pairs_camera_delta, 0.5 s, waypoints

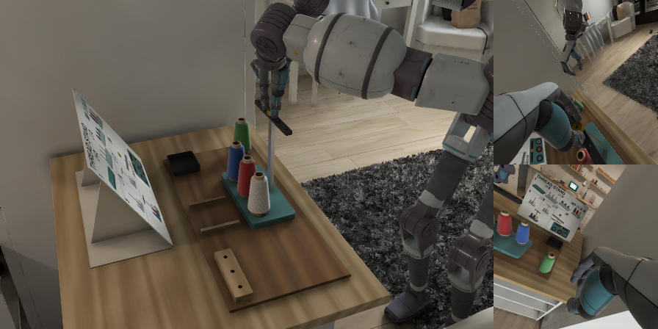R 84 -277 1542, 0 84 54, -98 12 -18, 31, tips 22 32 153, 33 84 155, 9 84 154. L 62 -143 1200, 1 84 54, 15 53 -83, 20, tips 22 -36 154, 33 -78 154, 8 -77 154. Camera 807, 0 -84 -54

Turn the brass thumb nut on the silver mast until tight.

R: position x=+1 y=+0 z=-1 rotation rx=-0.2 ry=-0.2 rz=+0.0 grip=+1 thumb thumb_x=+0 thumb_y=+0 thumb_z=+0 index index_x=+0 index_y=+0 index_z=+0 middle middle_x=+0 middle_y=+0 middle_z=+0 | L: position x=+2 y=-7 z=-4 rotation rx=+0.1 ry=-30.8 rz=-19.1 grip=+4 thumb thumb_x=-1 thumb_y=+1 thumb_z=-1 index index_x=+0 index_y=-2 index_z=+0 middle middle_x=+0 middle_y=-3 middle_z=+0
